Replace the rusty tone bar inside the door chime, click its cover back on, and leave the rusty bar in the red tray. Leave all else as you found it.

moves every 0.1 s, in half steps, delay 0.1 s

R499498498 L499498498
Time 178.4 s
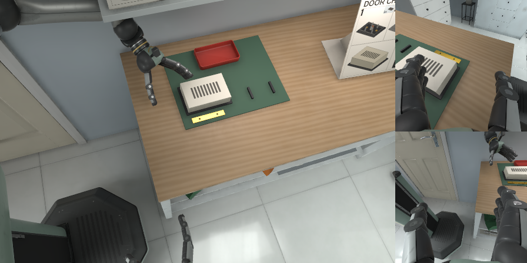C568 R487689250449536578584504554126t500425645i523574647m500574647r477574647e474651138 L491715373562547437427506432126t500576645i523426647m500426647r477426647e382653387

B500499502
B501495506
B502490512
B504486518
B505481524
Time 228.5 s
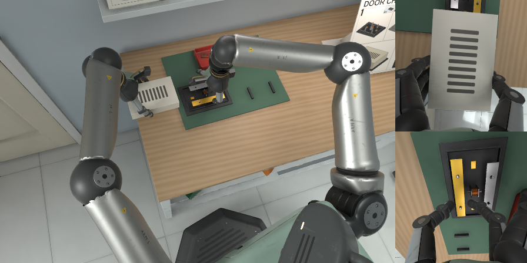C568 R529728373499600499468501595023t500479645i523602629m500519647r477603629e597638345 L469717363542590514531500405099t500559645i523443646m500443646r477443646e459649277

hold
hold
hold
R505492501498500501500t500496500m500503500e498494497
R511482507498500504500t500493500m500507500
R524474513497500514500t500490500m500510500
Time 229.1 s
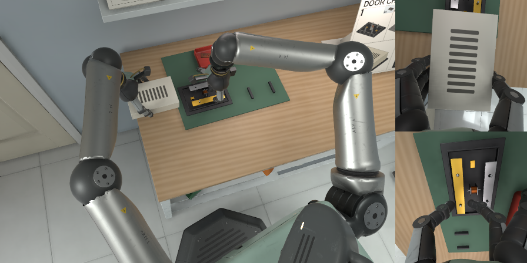C568 R530726373499600498468501595025t500478645i523602629m500521647r477603629e597637345 L469717363542590514531500405099t500559645i523443646m500443646r477443646e459649277

R539474521492500526500t500488500m500511500
R549476531488500538500t500488500m500512500
R554480535485500544500t500488500m500512500
R557482536484500547500t500487500m500512500
R555484532484500547500
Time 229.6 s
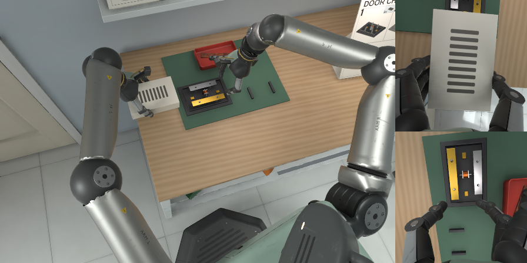C568 R540720381468594489468501595057t500462645i523602629m500537647r477603629e623642347 L469717363542590514531500405099t500559645i523443646m500443646r477443646e459649277

R551484530484500547500e593554488
R548486529487500543500e575548485
R535488523489500532500
R523492514492500521500
R509494504497500511500
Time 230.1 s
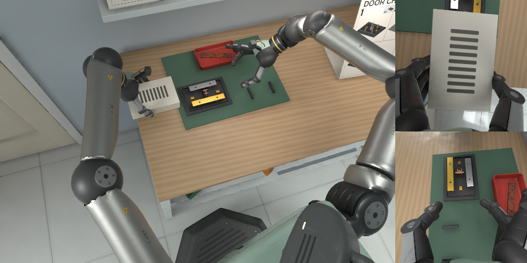C568 R552716388436574478468500595071t500455645i523602629m500543647r477603629e647655343 L469717363542590514531500405099t500559645i523443646m500443646r477443646e459649277

hold
R500498496
hold
L502500496
L517500501501500502500
L536500506
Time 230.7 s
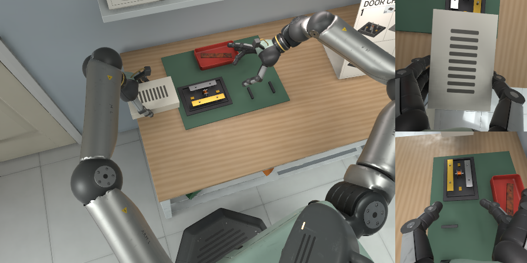C568 R553716389434572478468500595071t500455645i523602629m500543647r477603629e649657343 L469717363542590514531500405099t500559645i523443646m500443646r477443646e459649277

L566502511501500502500
L589504518504500502500
L603504523504500502500
L603504523504500502500e537506526
L602506524504500502500e544502527
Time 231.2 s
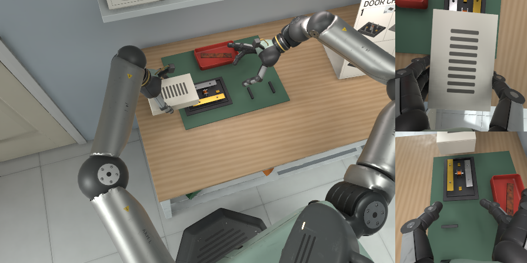C568 R553716389434572478468500595071t500455645i523602629m500543647r477603629e649657343 L488719368540591515531502405099t500559645i523443646m500443646r477443646e462651280

L595508521e548510529
L584508519503500501500
L567508518
L548508513
L527504507
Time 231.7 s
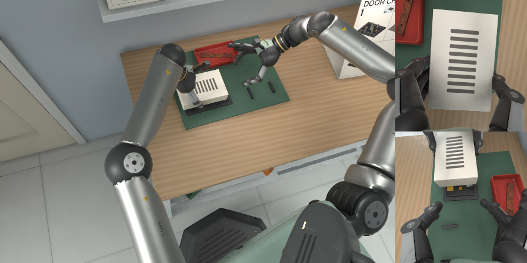C568 R553716389434572478468500595071t500455645i523602629m500543647r477603629e649657343 L513721375538591517531504405099t500559645i523443646m500443646r477443646e474653287

L512500500
hold
L500498496
hold
Rt500498500m500502500 L500500496
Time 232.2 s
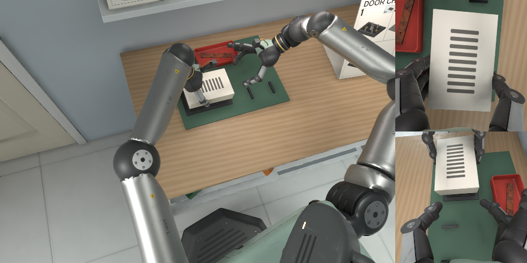C568 R552716389434572478468500595071t500455645i523602629m500543647r477603629e649657343 L517722376538591517531505405099t500559645i523443646m500443646r477443646e477654288

Rt500495500m500506500 L501504497
Rt500491500m500509500 L501510497501498502500
Rt500489500m500511500 L501516497
Rt500488500m500511500 L501518497504500502500
Rt500487500m500511500 L501516497
